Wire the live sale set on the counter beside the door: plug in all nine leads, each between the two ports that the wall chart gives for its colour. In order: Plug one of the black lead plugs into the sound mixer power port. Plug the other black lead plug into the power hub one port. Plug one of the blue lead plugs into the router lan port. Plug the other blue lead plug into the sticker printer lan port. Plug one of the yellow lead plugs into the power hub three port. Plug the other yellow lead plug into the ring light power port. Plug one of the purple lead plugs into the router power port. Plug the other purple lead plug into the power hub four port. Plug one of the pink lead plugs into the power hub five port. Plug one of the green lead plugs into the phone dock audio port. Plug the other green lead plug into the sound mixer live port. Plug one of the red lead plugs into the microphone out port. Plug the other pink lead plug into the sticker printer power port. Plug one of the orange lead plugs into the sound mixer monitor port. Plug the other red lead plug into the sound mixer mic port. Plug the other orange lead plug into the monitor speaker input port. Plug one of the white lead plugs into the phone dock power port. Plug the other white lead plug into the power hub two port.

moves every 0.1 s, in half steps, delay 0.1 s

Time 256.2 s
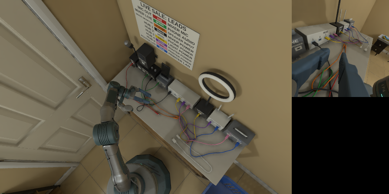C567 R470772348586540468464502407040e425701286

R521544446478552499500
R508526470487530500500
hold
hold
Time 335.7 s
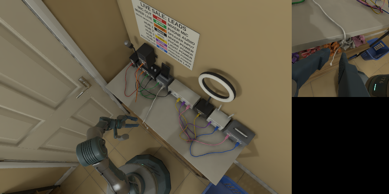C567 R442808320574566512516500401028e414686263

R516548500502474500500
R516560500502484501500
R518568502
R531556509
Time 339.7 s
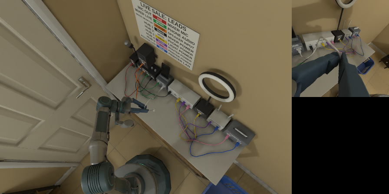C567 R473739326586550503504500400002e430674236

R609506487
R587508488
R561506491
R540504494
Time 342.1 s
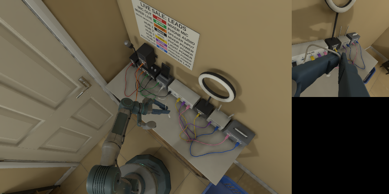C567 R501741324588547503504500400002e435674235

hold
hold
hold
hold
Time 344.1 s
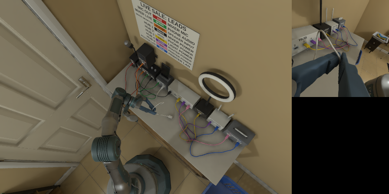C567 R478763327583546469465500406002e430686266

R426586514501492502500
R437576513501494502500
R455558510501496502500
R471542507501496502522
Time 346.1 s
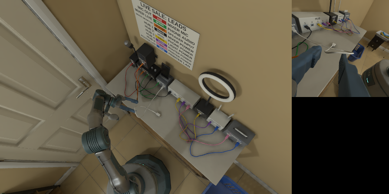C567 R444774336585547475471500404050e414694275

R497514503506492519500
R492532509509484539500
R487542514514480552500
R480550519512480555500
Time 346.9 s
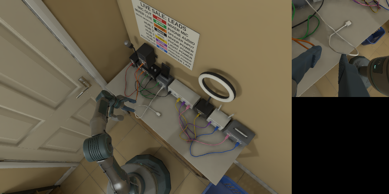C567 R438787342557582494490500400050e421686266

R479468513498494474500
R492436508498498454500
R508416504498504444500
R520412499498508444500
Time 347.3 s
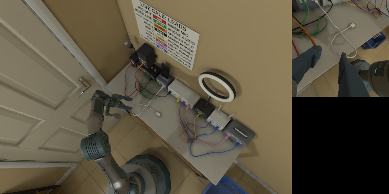C567 R433782345568574497496500400050e416689268

R518440499498506462500
R510474497
hold
hold
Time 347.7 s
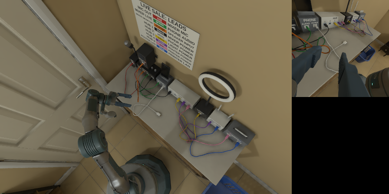C567 R436771346584554494492500400050e412692271

hold
hold
R512482473500500496490
R529474450497502492500
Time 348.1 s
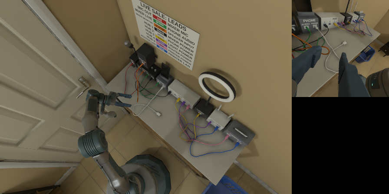C567 R436770346584553494492500400050e412692271

R564488434491508487500
R594516436487516483500
R614538452485522483500
R619546468486526487500
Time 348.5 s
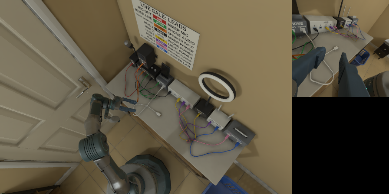C567 R448769334588545487487496401040e416688268

R616552485488528488500
R608552498492526490500
R582546506496518492500
R554536508498512494500
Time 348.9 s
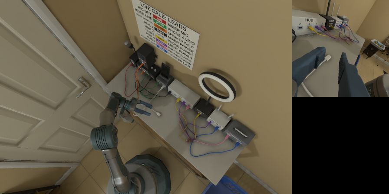C567 R472780331587536467468490406040e425696281

R526520503
hold
R502498498
hold
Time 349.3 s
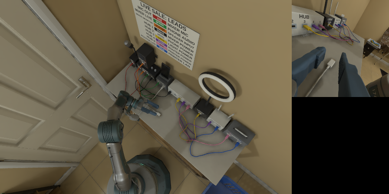C567 R479785332586533461463489408040e428701286

hold
hold
R514518497500500500489
R526536498
R524540496
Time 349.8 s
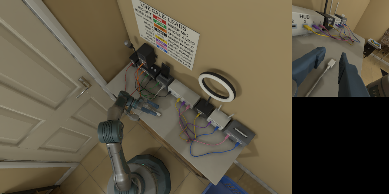C567 R480786332586533462463490408040e429702287

R512528495
R504520496
R504516498500500500471
R502512498
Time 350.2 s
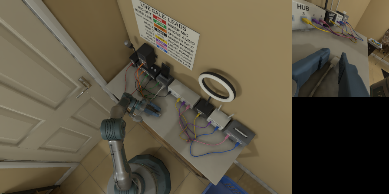C567 R483793332586533462463490408028e430705290

R499510492
hold
hold
hold
R505500492
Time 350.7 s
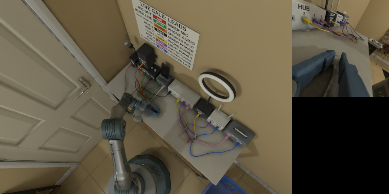C567 R483794333587532462463491408015e430706291

R509490489
R519478485
R527468486502496500500
R536464498504486494500
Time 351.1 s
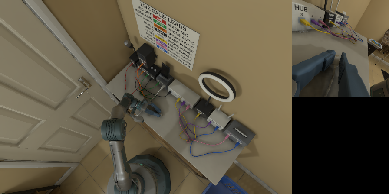C567 R486791331586533462463489408015e431704289

R543464512507474488500
R543468520505462486500
R539470521504454488500
R532476522502450492500
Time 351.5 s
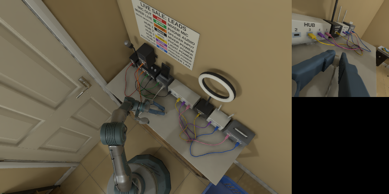C567 R494785334595527481482495402015e433698283

R526478524503450494500
R522482526501452496500
R518484527498452499500
R515486529497454501500
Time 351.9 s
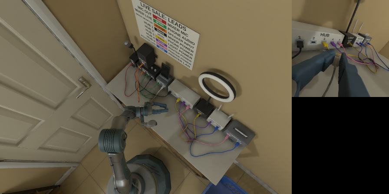C567 R499781340596523515517495402015e435691274

R512488530497456501500
R512492534496458502500
R512494534495460504500
R511496535496462504500
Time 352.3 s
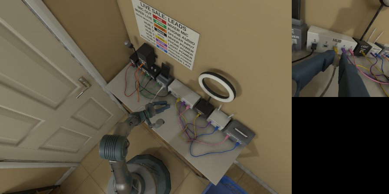C567 R502779347587525543546493412015e439686266

R511500536493462504500
R516506539491464502500
R520514537491468504500
R525522537
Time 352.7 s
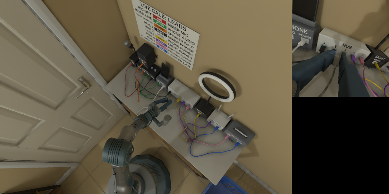C567 R505781355572529563568489427015e444684261

R527524534
R519516522499500498500
hold
hold
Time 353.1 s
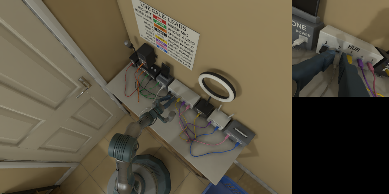C567 R509785361569531565571488431015e449687266

hold
hold
R508500509
R515500520499500503500
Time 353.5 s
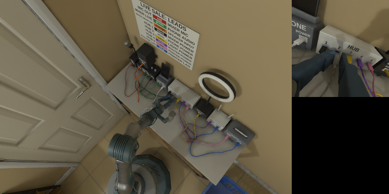C567 R509785360569531565571488431015e449687266

R517500519
R510498509
R507496506
R507496506501500497500
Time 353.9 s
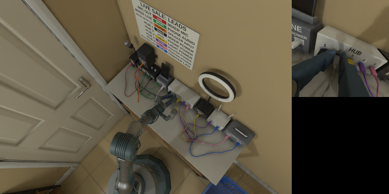C567 R512785364569532565571488431015e450688268

R508498507506500493500
R508496508511500491500
R507496506510500492500
hold
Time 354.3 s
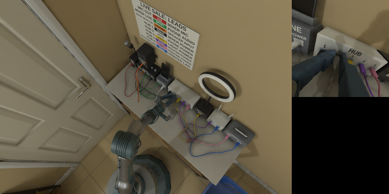C567 R512785364570527567571488431015e451690270

hold
R509494507507500495500
R510494509510500492500
R509494507508500493500
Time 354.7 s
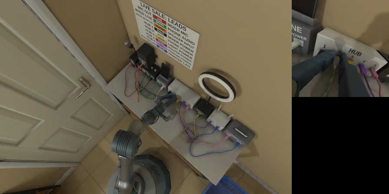C567 R512785365570524567571488431015e452691271

hold
R505494505
hold
R505494503503502497500
R505492503507502494500
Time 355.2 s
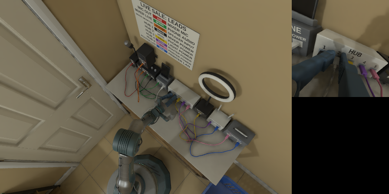C567 R513785365570521568571488430015e452692272

R504492501510500491500
R505492503
R507494505
R512496510498502502500
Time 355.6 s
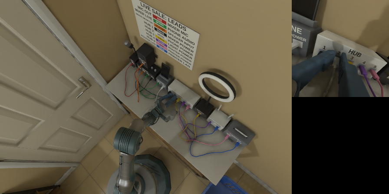C567 R513785365571516569570488430015e453693274

R516496514495500505500
R515496513497500505500
hold
hold
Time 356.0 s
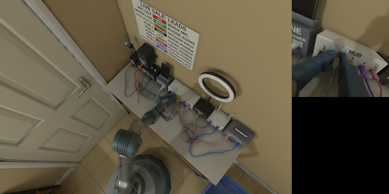C567 R513785365570522568571488431015e452692272

R507498504
R501498498
R499496496
hold
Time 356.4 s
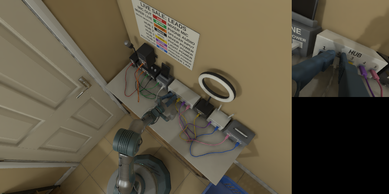C567 R513785365570520568571489430015e452692272

R501496498
hold
R501496498500500500510
R503496497500500500505
hold
R498488494
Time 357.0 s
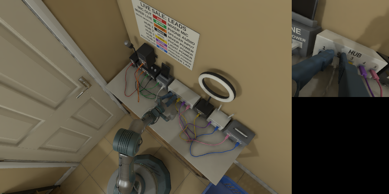C567 R513784365570521568571488430020e452691272

R491476490
R488462485
R485456481499502498500
R480450479497504497500
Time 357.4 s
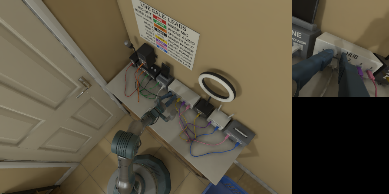C567 R512780364570520568571489430020e451689269

R475446473495506495500
R468440466491508496500
R464438458487510496540
R456436455486510500500
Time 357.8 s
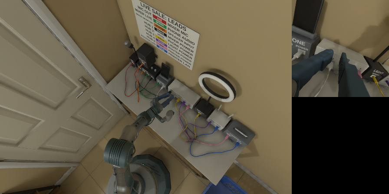C567 R507770358574521564568484428020e445682259

R454436452488508502500
R452436451488504504500
R448436448489502506500
R446436449490500510500
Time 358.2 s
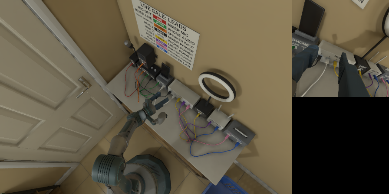C567 R498757349577527558564477427060e437676242

R447436450492498512500
R447440449493494514500
R447442450494492516500
R445444452497488516500
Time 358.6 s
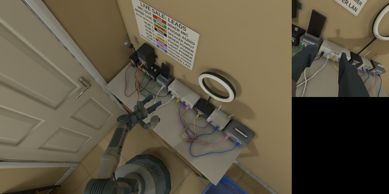C567 R486744338573536558567478429060e434672220

R446446455497486516500
R449450455497486516500
R452454459498484518500
R456464462498484516500
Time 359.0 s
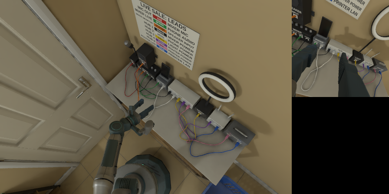C567 R475733328563545563575484436060e433673198

R459472466498484516500
R465484472498484514500
R475494479496486511500
R486500489496492506500
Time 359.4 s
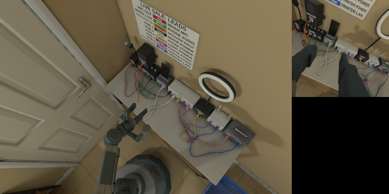C567 R467728321550552569584492446060e433677184

hold
hold
hold
R499498498
